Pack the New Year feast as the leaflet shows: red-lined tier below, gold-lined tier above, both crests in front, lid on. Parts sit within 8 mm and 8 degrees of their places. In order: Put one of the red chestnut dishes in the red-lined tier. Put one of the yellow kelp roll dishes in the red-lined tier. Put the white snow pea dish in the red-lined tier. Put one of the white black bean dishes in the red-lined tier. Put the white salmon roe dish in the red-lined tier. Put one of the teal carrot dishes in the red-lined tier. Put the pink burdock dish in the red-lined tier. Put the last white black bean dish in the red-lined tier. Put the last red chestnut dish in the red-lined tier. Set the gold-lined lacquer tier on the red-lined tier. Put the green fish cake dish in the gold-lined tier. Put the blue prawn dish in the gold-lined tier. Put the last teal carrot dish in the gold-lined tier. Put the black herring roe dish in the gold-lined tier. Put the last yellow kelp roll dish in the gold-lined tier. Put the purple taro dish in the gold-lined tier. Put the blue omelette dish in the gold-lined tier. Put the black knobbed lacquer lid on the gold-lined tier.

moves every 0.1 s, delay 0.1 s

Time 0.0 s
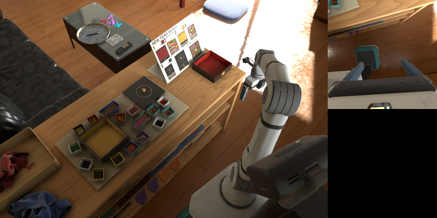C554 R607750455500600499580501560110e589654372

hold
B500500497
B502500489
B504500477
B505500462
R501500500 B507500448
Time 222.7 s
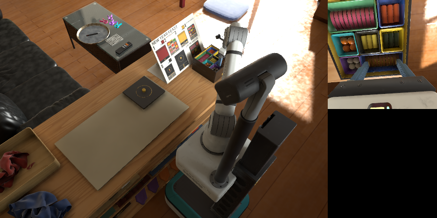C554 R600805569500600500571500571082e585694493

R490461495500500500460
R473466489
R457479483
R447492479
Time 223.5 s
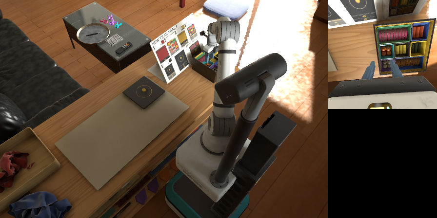C554 R569791556501600501571499571042e570678481

R445500478
R445500478
R445500478499499500500
R445499478
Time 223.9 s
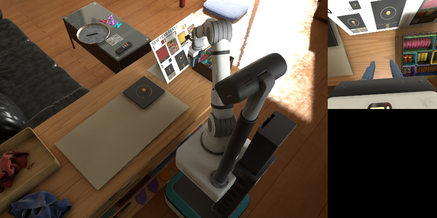C554 R547791547500600501570499571042e559674475

R444499478
R445500478
R445500478500499501500
R445500478
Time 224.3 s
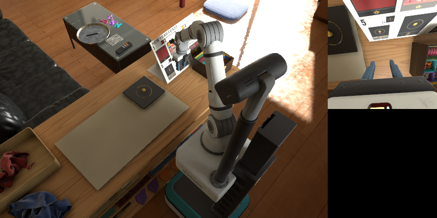C554 R524791538501600500570499572042e549672471

R445500478
R445500478
R445500478
R445503478
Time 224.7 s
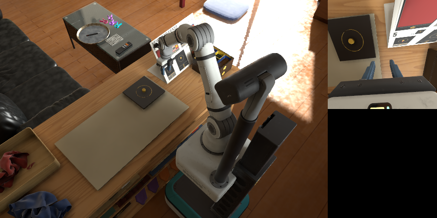C554 R498791528501600500569499572042e535673466

R446507478
R449516480500499501500
R453525482
R463536486
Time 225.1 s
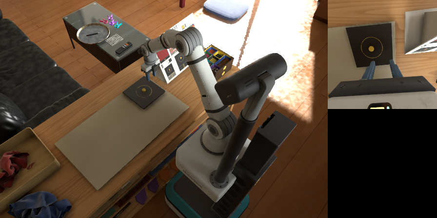C554 R479795520500600501569499573042e526676464

R474540490
R487534495
R495524498
R499514499
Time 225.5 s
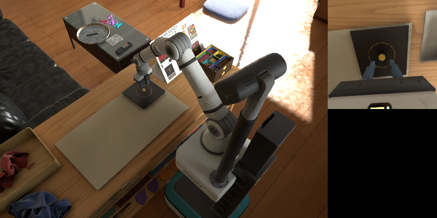C554 R470810516500600500569499573042e516685467

R500508499
hold
hold
hold
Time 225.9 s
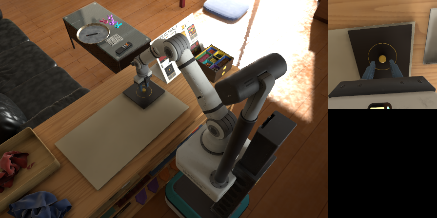C554 R469813516500600501569500573042e515687468

hold
R500500500
R500502501499499500500
R499504501
R499506501
R499506501
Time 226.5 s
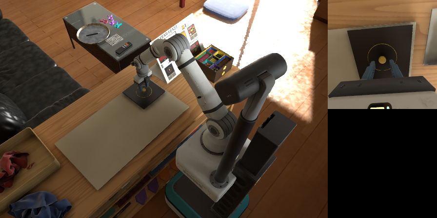C554 R469814517500600500568500573042e514688469

R500506501
R500505501
R500505500
R500505500
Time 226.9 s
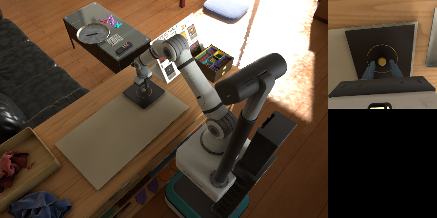C554 R469816517500600500568500573042e514690470

R500506500
R500506500
R500506499500500500460
R500504499500500500460
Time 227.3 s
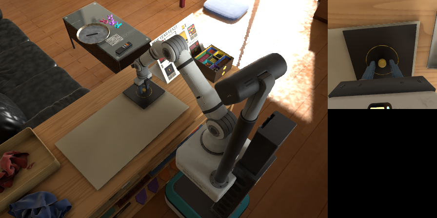C554 R469819517500600500568500573040e513692471

R500502500500500500460
hold
hold
hold
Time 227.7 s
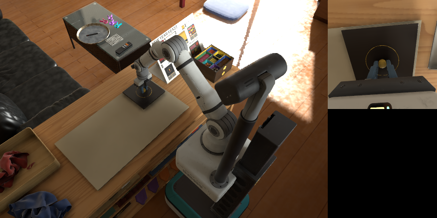C554 R469820517500600500568500573023e512692471

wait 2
R501494500
R502487498501500500500
R506474494
R511464488
R521459482
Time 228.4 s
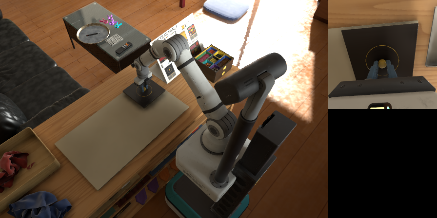C554 R471813515500600501568500573023e516685467

R532461477
R541467478
R547472481499501500500
R553478489
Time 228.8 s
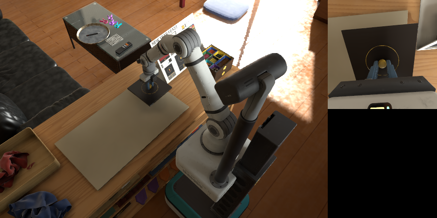C554 R482800508500600501568500573023e525673459

R556483497
R556487507
R555490515500501499500
R554493523
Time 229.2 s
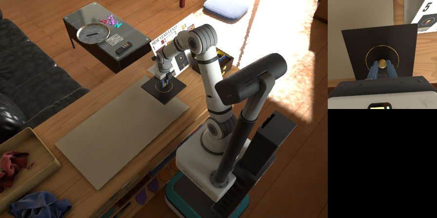C554 R504792506499600500569501573023e540664454

R552495528
R550495533
R548496535
R546497538
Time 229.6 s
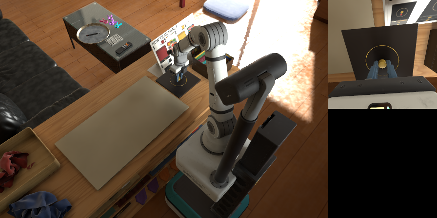C554 R528790518500600500569501572023e552664459

R544499541500501499500
R542499543
R541500543
R540500544501501500500
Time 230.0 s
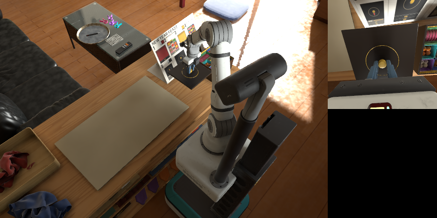C554 R543789533500600499570501572023e557667466

R539500545
R538501547
R537502546
R534503544
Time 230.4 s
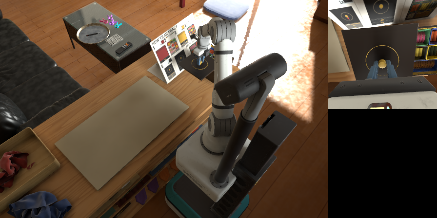C554 R561790553500600500570501571023e566677480

R530503540
R522504530
R514504519
R507503509
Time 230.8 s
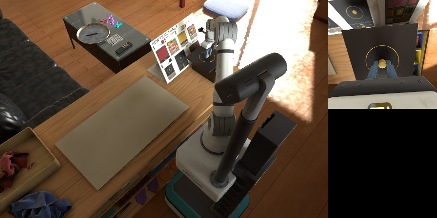C554 R572792568500600500570501571023e570686488

R503501504
R501501502
hold
hold
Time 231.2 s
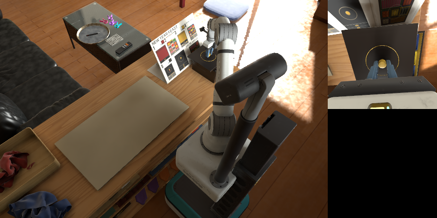C554 R573793570500600500570500571023e571687489

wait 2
R505498501500501500500
R511498503
R517499505
R519500506
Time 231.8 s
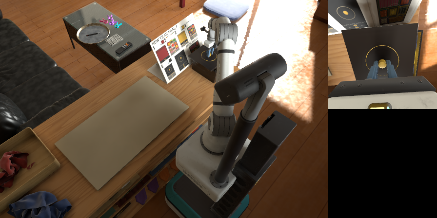C554 R575793571500600500571500570023e572688489

R518500506
R515501505
R510503503
R506505502
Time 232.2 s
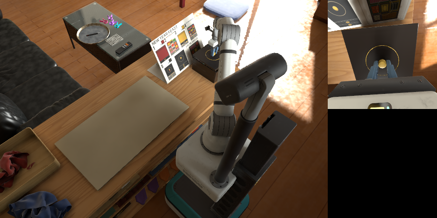C554 R583793573500600500571500570023e576691491

R502506501
R501506500
R500504500
R500503500
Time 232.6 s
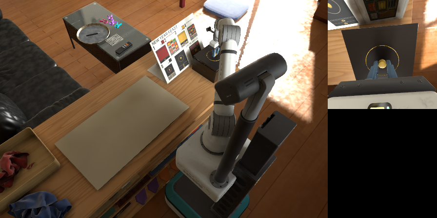C554 R584796574500600500571500570023e576692492

R500502500
R500502499
R500501499
R500500499
